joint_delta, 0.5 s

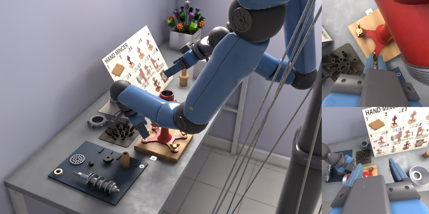R joints -18 -25 143 -13 -73 16, 413 -160 282, 73 0 -68, 0 -100 0, 78. L joints -20 18 69 20 -94 -110, 460 -9 65, -24 -28 -93, -76 65 0, 14. Torso joints 845. Base. Camera -40 945 901, 34 -76 -55, -91 -42 1

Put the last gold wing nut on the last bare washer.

R501501500501500499500 L500502477499521493486 B500500500
